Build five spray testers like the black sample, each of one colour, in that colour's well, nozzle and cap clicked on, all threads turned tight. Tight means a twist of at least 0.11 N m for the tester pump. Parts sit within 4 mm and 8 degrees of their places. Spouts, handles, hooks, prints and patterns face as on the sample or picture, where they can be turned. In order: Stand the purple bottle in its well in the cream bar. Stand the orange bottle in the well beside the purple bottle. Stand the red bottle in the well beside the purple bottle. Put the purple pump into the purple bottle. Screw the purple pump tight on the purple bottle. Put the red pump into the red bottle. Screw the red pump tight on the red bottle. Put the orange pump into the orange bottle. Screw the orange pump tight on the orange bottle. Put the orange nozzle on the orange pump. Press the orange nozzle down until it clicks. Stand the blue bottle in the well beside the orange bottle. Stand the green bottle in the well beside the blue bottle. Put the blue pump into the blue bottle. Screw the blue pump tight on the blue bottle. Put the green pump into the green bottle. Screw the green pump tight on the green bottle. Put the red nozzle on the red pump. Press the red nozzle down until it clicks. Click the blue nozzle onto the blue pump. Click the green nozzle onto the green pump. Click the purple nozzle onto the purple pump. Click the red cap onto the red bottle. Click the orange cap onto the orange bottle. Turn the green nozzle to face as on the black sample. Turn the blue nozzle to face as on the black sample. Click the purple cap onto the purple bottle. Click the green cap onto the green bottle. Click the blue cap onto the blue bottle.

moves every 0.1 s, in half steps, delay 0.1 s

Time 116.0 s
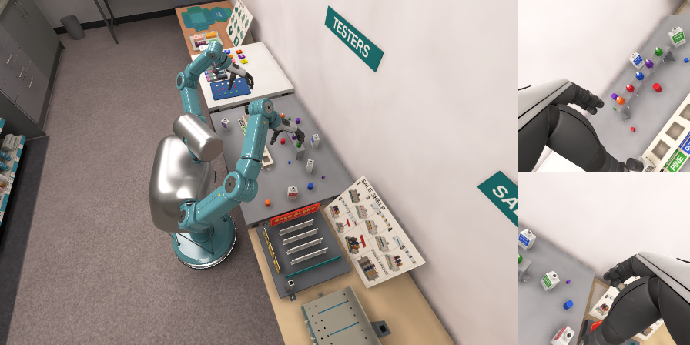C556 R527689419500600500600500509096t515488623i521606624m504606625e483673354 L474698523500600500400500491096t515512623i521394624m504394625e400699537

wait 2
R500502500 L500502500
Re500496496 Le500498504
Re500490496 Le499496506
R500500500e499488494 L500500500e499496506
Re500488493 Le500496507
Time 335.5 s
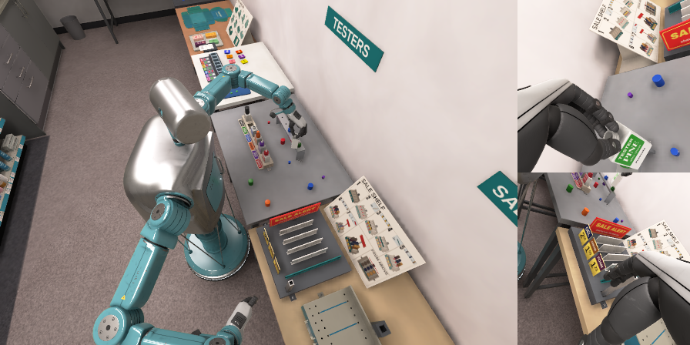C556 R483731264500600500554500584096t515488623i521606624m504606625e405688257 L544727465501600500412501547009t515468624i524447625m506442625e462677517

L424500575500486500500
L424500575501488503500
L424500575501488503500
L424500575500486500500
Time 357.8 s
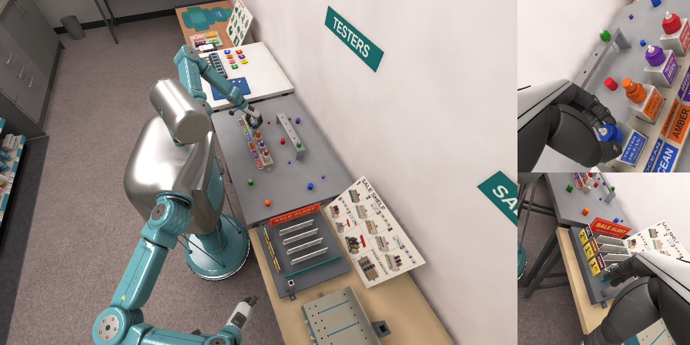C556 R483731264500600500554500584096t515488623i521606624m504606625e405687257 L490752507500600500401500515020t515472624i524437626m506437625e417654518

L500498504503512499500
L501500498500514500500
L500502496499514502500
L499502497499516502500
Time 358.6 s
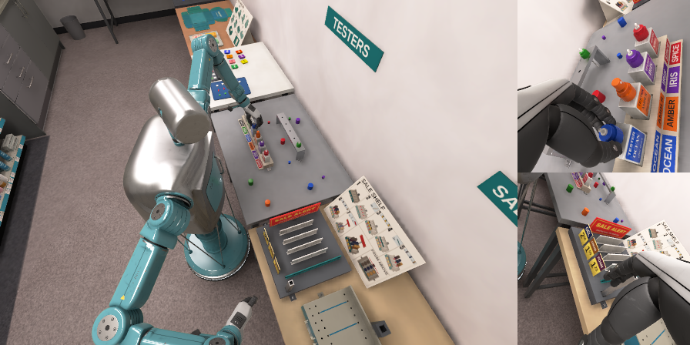C556 R483731264500600500554500584096t515488623i521606624m504606625e405687257 L491752507501600501412501547020t515472624i524437626m506438625e442640515

L498500499500596500500
L497500501502608501500
L497502501502612501500
L497502501500614500500e571526481
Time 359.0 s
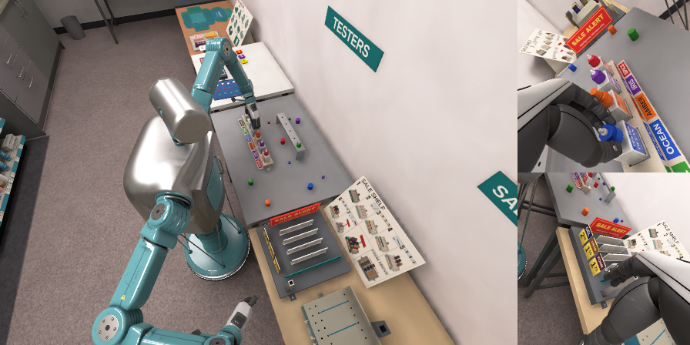C556 R483731264500600500554500584096t515488623i521606624m504606625e405687257 L491752507501600500460500592020t515472624i524437626m506438625e457642512

L497500501500614500500
L500500500502602501500
L500500500502584501500
L500500500500556500500
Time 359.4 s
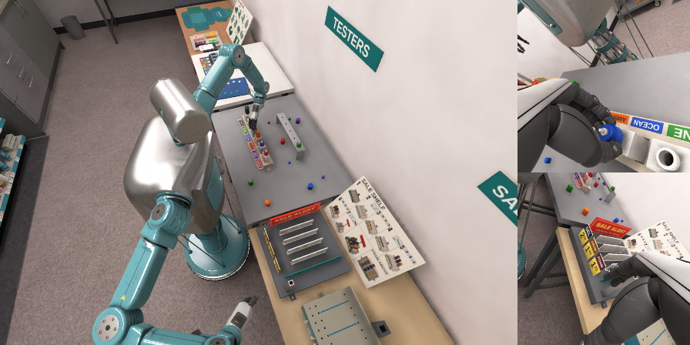C556 R483731264500600500554500584096t515488623i521606624m504606625e405687257 L491753507501600500532500595020t515472624i524437626m506438625e471646508

L500500500500526500500
hold
hold
L500500500500496500500t501487496i499509497m500505498
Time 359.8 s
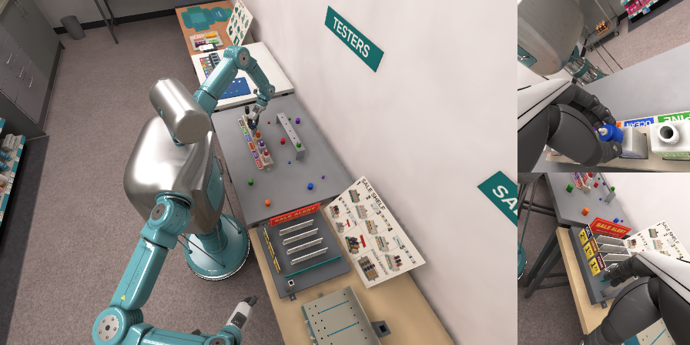C556 R483731264500600500554500584096t515488623i521606624m504606625e405687257 L491753507500600500562500578020t515472624i524437626m506438625e475647505

L500500500500494500500t500495499i500503499m500502499
L500500500500490500500t500501500i500499500m500499500
L500500500500486500500t500501500i499498500m500498500
L500500500500470500500t500501500i499498500m500498500
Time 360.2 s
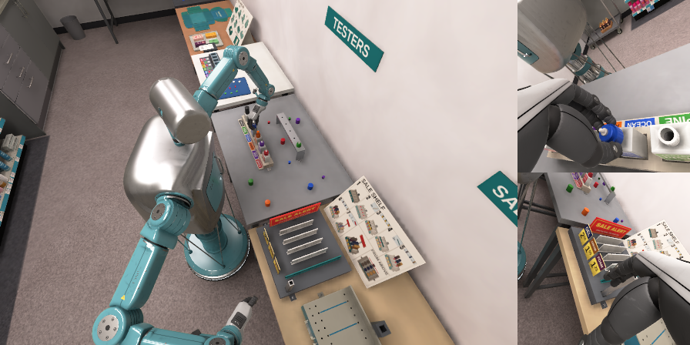C556 R483731264500600500554500584096t515488623i521606624m504606625e405687257 L491753507500600500559500581022t514473625i525437626m507437625e475647505

L500500500500450500500t500502500i500498500m500498500
L499500502500420500500t501505500i500493500m500495500e458492521
L500500500500396500500t501506500i500492500m500493500
L500500500500384500500t501503500i500494499
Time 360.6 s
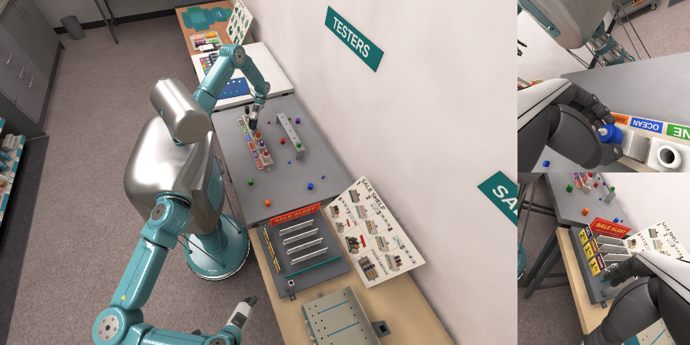C556 R483731264500600500554500584096t515488623i521606624m504606625e405687257 L491753507500600500525500597027t514476625i524433626m507434625e469646509

L500500500500382500500i500498499m500497500
L500500500500384500500
L500500500500390500500
L500500500500420500500
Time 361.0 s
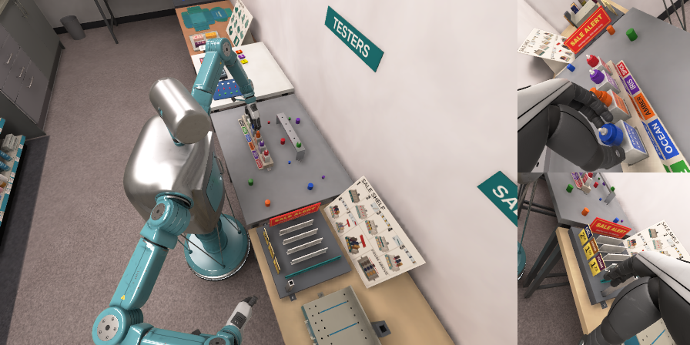C556 R483731264500600500554500584096t515488623i521606624m504606625e405687257 L491753507500600500443500582036t515479625i524428625m507428625e453641513

L498500499500456500500
L500500500501474498500
L502500501501476498500e476500504
L502500501500476500500
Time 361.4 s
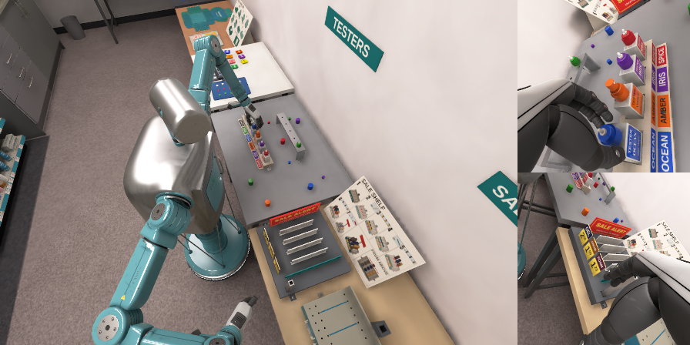C556 R483731264500600500554500584096t515488623i521606624m504606625e405687257 L491753507500600500414500551036t515479625i524428625m507428625e442640515

L499500502502476501500
L501498503502476501500
L500498500500474500500
L500500500501474498500
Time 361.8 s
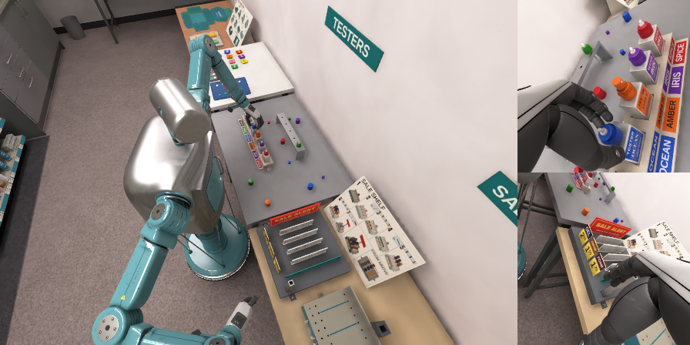C556 R483731264500600500554500584096t515488623i521606624m504606625e405687257 L491753507500600501407499536036t515479625i524428625m507428625e436642516

L499500502501478498500
L501500498500482500500
L501498498500482500500
L504498498500482500500
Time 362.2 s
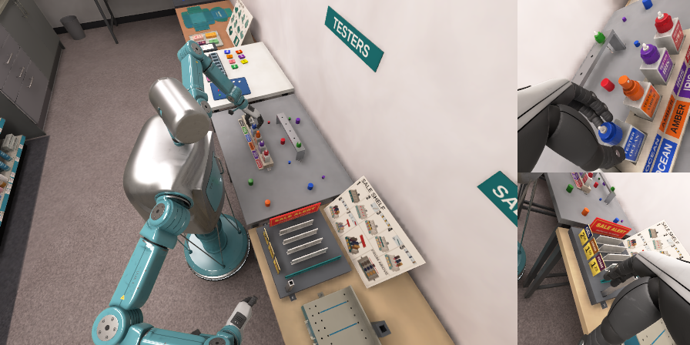C556 R483731264500600500554500584096t515488623i521606624m504606625e405687257 L490753507499600501402499518036t515479625i524428625m507428625e420651518

L502498501500482500500
L503500499500482500500
L502500501500482500500
L500498500501482498500
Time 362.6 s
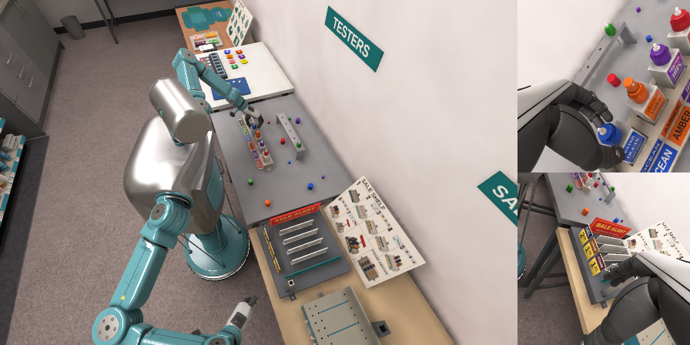C556 R483731264500600500554500584096t515488623i521606624m504606625e405687257 L490753507499600500400499504036t515479625i524428625m507428625e411659518

L500498500501482498500e488514497
L500500500500482500500
L500500500500484500500
L502500501500482500500
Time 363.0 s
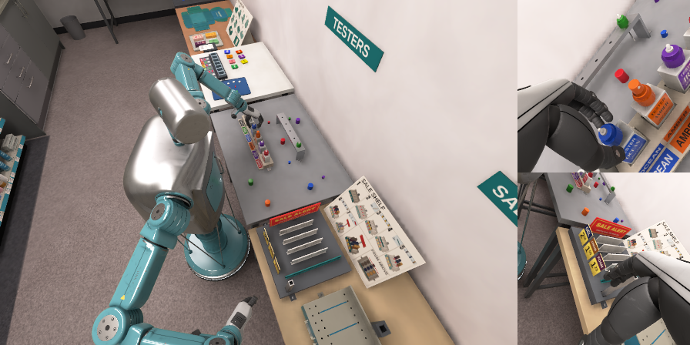C556 R483731264500600500554500584096t515488623i521606624m504606625e405687257 L490753507499600501400500491036t515479625i524428625m507428625e408663517

L500500500500482500500
L500502500500460500500
L500502500500422500500
L501498498500394500500
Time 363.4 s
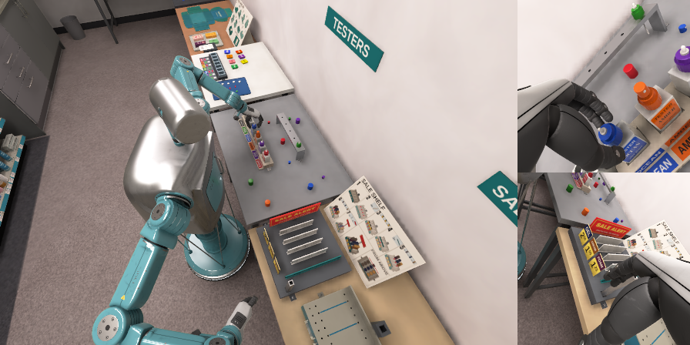C556 R483731264500600500554500584096t515488623i521606624m504606625e405687257 L490753507499600500404499472036t515479625i524428625m507428625e406668517

L503498499500382500500
L502498501503394499500
L500498500503416499500
L497500501502446501500
